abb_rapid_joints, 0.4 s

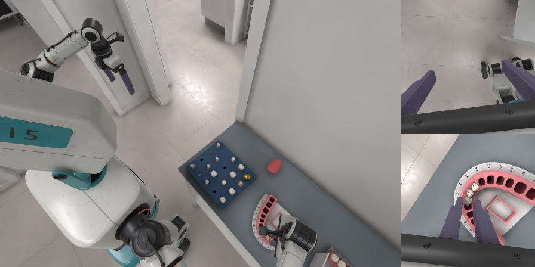R joints 91 102 -92 106 -90 89 -105, 305 -547 925, 0 1 -100, 95 32 0, 21. L joints 124 61 -93 100 112 -113 43, 400 330 1145, 0 0 -100, 0 -100 0, 128. Torso joints 363. Base. Camera 131 -388 1786, 37 35 -86, 62 -78 -5
T_ROB_R: MoveAbsJ [91.2,102.3,-91.8,106.1,-90.0,89.3,-105.1], vmax, fine, tool0;
T_ROB_R: g_MoveTo 20.9;
T_ROB_L: MoveAbsJ [124.3,61.4,-93.4,100.5,112.1,-112.8,43.1], vmax, fine, tool0;
T_ROB_L: g_MoveTo 128.0;
Set_torso [363.2];
Set_base [0.0,0.0,0.0];

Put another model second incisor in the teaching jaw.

T_ROB_R: MoveAbsJ [91.0,95.0,-87.4,113.1,-88.4,93.4,-85.2], vmax, fine, tool0;
Set_base [-0.2,0.0,0.0];
